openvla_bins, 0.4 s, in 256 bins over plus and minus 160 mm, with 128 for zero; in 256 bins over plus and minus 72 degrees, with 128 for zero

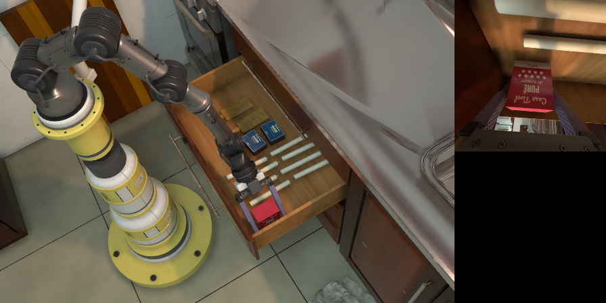R 116 190 1303, 44 87 24, 87 -47 13, 80. Camera 1268, -15 -51 -85

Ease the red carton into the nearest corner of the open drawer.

124 123 131 128 128 128 254
